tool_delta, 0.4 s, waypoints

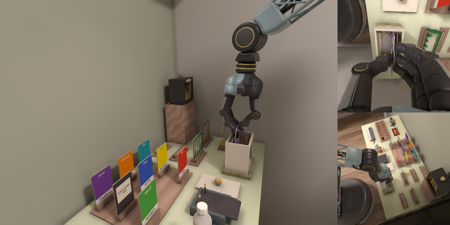R 229 220 600, -7 100 4, -87 -8 49, 0, tips 0 -12 176, 30 9 177, 0 11 178, -30 9 177. Base. Camera 386, -2 27 96, 100 6 0

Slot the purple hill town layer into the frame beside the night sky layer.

R500498527500500500507t500496500i500505500m500504500r500505500 B499500500
